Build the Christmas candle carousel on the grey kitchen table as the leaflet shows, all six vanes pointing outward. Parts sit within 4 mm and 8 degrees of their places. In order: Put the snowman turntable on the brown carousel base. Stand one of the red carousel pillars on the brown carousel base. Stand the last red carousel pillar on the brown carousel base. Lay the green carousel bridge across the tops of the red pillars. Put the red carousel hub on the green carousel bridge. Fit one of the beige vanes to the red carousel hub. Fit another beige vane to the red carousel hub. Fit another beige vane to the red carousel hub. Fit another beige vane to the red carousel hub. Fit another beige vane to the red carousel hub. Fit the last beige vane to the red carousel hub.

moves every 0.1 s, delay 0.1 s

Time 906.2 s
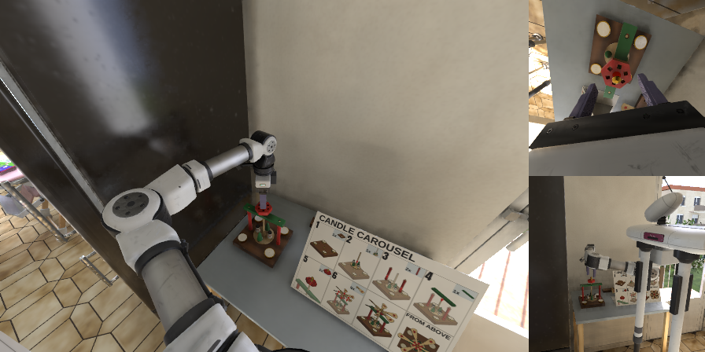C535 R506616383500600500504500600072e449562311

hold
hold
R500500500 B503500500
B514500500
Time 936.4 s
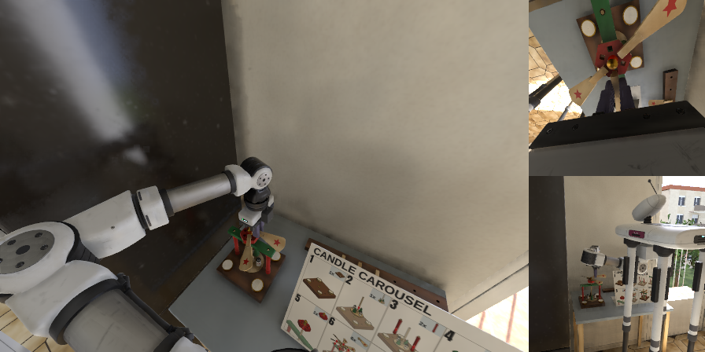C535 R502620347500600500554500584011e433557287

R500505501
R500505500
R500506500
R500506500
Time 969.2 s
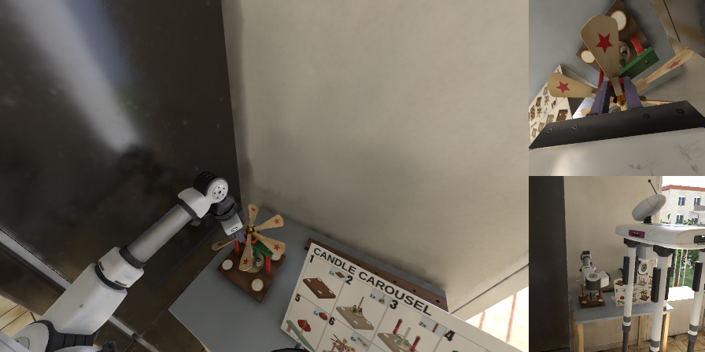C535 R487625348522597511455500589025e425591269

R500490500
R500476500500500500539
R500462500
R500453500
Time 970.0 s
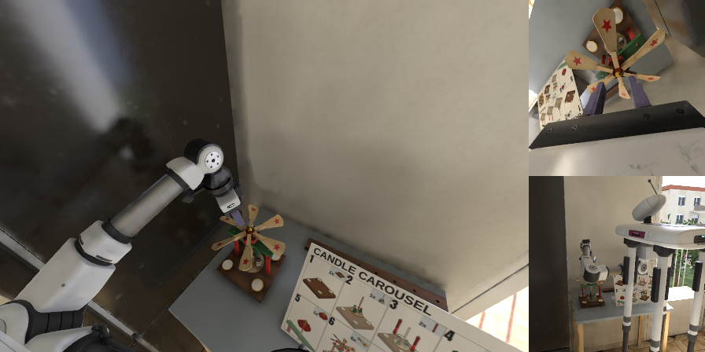C535 R487601348522597511455500589048e425578273

R500489500
hold
hold
R500500500
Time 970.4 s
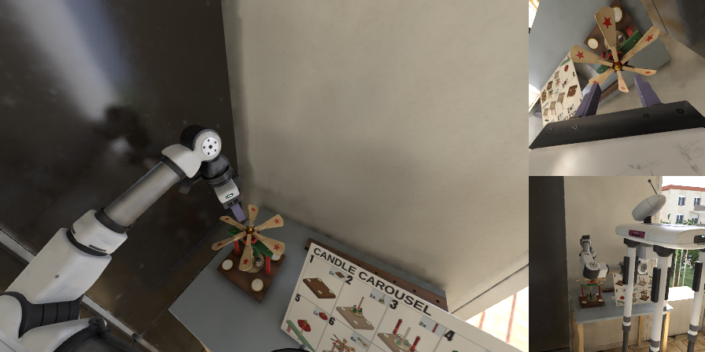C535 R487595348522597511455500589060e425574273

hold
hold
hold
hold
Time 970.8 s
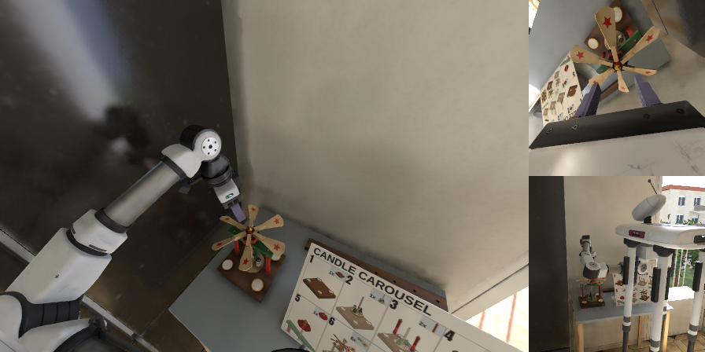C535 R487595348522597511455500589060e425574273

hold
hold
hold
hold
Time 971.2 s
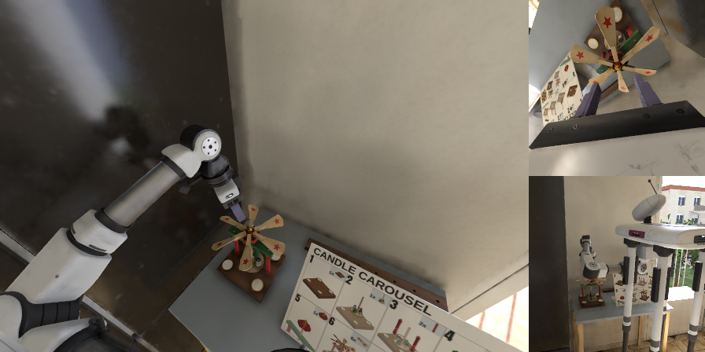C535 R487595348522597511455500589060e425574273

done
